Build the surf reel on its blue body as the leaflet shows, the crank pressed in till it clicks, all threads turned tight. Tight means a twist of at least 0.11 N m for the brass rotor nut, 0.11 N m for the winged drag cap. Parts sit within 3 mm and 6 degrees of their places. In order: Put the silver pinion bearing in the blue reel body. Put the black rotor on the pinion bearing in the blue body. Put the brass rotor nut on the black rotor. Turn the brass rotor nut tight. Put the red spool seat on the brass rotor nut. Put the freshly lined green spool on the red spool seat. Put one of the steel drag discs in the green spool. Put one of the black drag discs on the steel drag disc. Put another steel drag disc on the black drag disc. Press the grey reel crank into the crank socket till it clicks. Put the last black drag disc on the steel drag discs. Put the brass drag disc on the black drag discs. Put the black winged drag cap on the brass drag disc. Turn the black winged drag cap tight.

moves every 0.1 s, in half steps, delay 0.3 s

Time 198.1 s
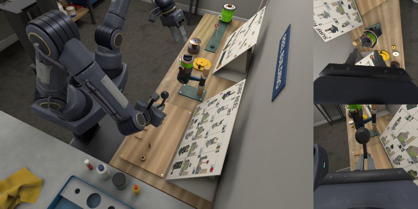C552 R507660372543555572582509443009e438565353 L529625436545587478451544575050e473584520

R536534590530492476500 L498498499
R537534588530494476500e581584503
R537534588529492477500e579590511
R534530582526492478500e569590512
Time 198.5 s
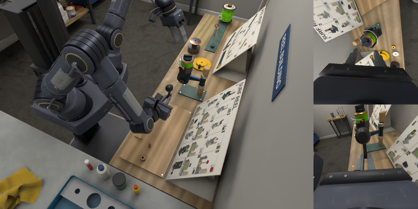C552 R515666389546534582586507449009e454576352 L529625436545587478451544575050e473584520

R526526568523494481500e554578510
R517518547515498486500
R508508523508498493500
hold
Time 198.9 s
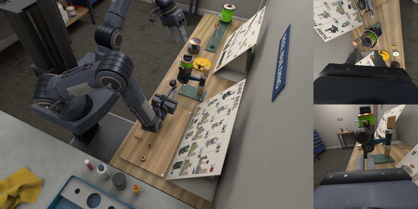C552 R524674409544507589590502456009e470594353 L530625436545587478451544575050e473583520

R498498499501500498500
hold
hold
hold
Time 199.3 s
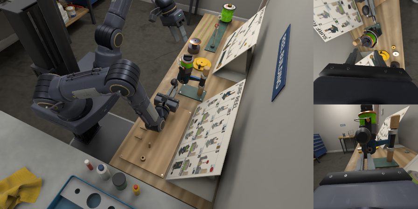C552 R526676414543500590590501457009e475602354 L530625436545587478451544575050e473583520

hold
R497498498 L497498498
R496498495
hold
L497498498
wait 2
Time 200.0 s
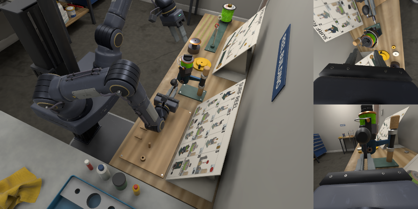C552 R525676414544500590590500456009e475602354 L530625436545587478451544575050e473583520

R509500501
R522500501
R523500504
R517500507
R508500507
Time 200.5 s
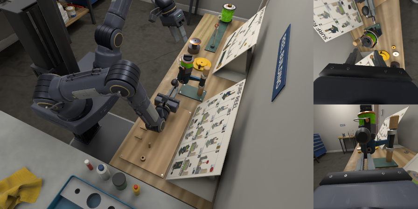C552 R527676413544499590590500456009e475603354 L529625436545587478451544575050e473583520

hold
hold
hold
R499498502
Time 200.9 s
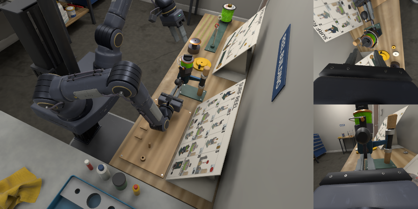C552 R530676415544499590590500456009e476604355 L530625436545587478451544575050e473583520

R500498504
R500498507
R502498508
R502498508
R502498508
R501498510
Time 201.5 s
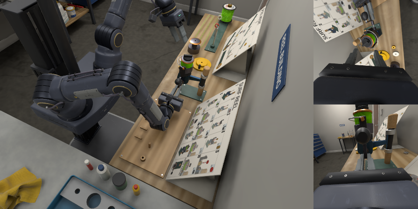C552 R531676416544500590590500456009e476604355 L530625436545587478451544575050e473583520

R501498510
R502498508
R502498508
R498498499
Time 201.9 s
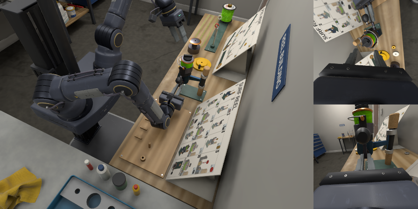C552 R532676418544500590590500456009e476605356 L530625436545587478451544575050e473583520

hold
hold
hold
hold
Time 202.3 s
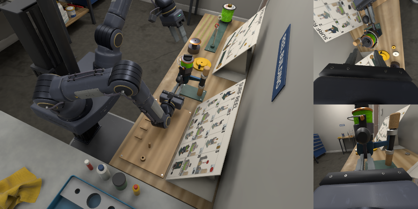C552 R532676419544499590590500456009e477605357 L529625436545587478451544575050e473583520

hold
R499498506
R503498511
R504498516
R507498520
R506498522
hold
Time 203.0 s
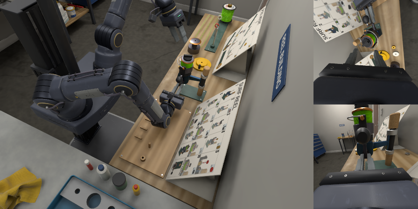C552 R532676419544499590590500456009e477605357 L529625436545587479451544575050e473583520

hold
R508498526
R510496531
R512496532
hold
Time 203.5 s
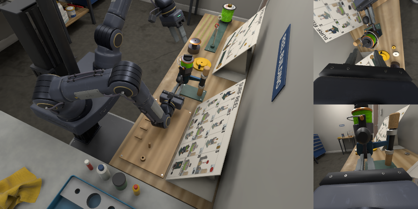C552 R532677419544499590590500456009e477605357 L529625435545587479451544575050e473583520

hold
R506498522
R502498513
R498498503
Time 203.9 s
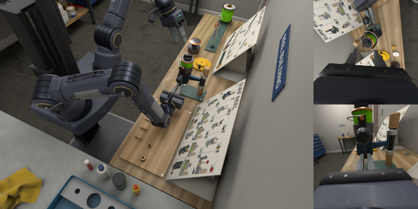C552 R532677419544499590590500456009e477605357 L529625435545587479451544575050e473583520

R495498497
R495498497
hold
hold
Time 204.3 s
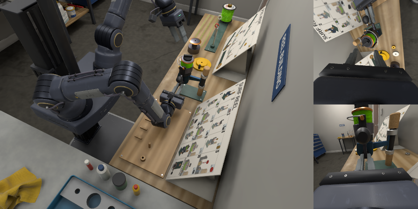C552 R532676419544499590590500456009e477605357 L530625436545587479451544575050e473583520

R495498497500498500521
R495498497
hold
hold
hold
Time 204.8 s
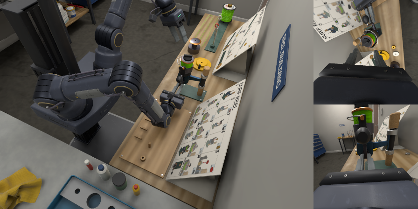C552 R532676419544500590590500456009e477605356 L530625436545587478451544575050e473583520

hold
R492498486
R481496464e493492484
R472482445500500500515e484478475
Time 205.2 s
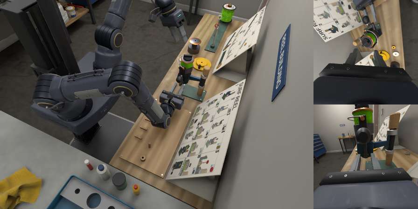C552 R532676418543500590590500457030e476605356 L529625436545587478451544575050e473583520

R468458435e471458470
R471446442
R477448457
R486462476
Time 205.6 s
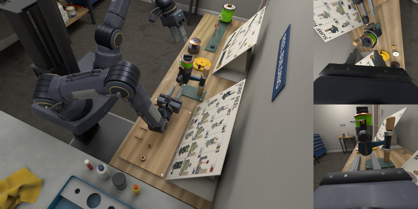C552 R528674410543500590590501457030e475603353 L530625436545587478451544575050e473583520

hold
hold
hold
hold
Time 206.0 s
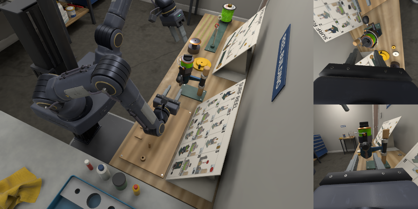C552 R524665403543500590590500457045e468594348 L529625436545587478451544575050e473583520

hold
hold
R497498498
hold
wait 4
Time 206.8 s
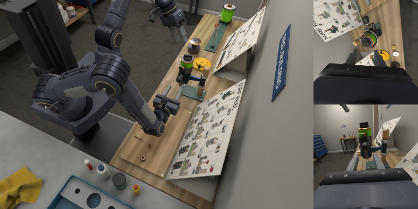C552 R524665402543500590590501457045e468593348 L530625436545587478451544575050e473583520

hold
hold
hold
hold
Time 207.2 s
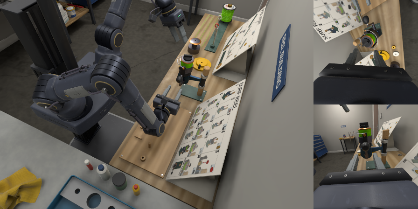C552 R524665402543500590590501457045e468593348 L530625436545587478451544575050e473583520

hold
hold
hold
hold
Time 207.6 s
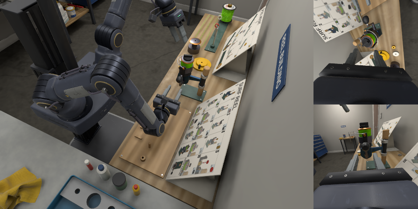C552 R524665402543500590590501457045e468593348 L530625436545587478451544575050e473583520

done
